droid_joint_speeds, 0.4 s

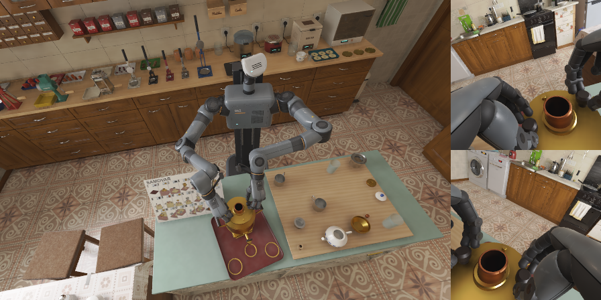R joints 55 45 -29 90 70 -75 28, 682 -130 284, -11 32 -94, 94 34 0, 23, tips 17 27 123, 25 65 124, 6 67 124, -14 43 56. L joints 88 47 -79 106 54 -73 112, 637 -28 284, 11 -33 -94, -94 -34 0, 24, tips 17 -28 123, 26 -69 125, 6 -67 124, -14 -42 56. Torso joints 613. Base. Camera 1034 -65 1238, -60 -7 -80, -1 100 -8

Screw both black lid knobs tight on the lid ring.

[0.71, -0.44, -0.02, -1.50, 0.86, -0.72, -2.11, 0.76, 0.000, 0.000, 0.000, 0.000, 0.000, 0.000, 0.000, 0.000, 0.000, 0.000, 0.000, 0.000, 0.21, -0.66, -0.04, -0.56, 0.25, -1.13, 1.34, 0.74, 0.000, 0.004, 0.000, 0.000, 0.000, 0.000, 0.000, -0.001, 0.001, 0.000, 0.004, 0.016, -0.001, 0.000, 0.000, 0.000]
